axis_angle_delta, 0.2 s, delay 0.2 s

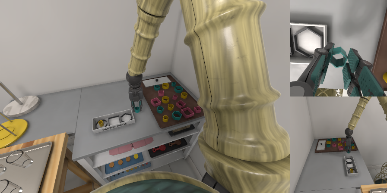R 620 -195 938, -2 -1 -100, -32 -95 1, 29. Base. Head -24 41. Camera 127 -35 1479, 69 -31 -66, -41 -91 0

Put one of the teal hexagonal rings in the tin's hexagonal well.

position: 0.9 7.5 -1.2; rotation: 0.06 0.02 1.00 11.7; gripper: 2.5
base: 0.0 0.0 0.0
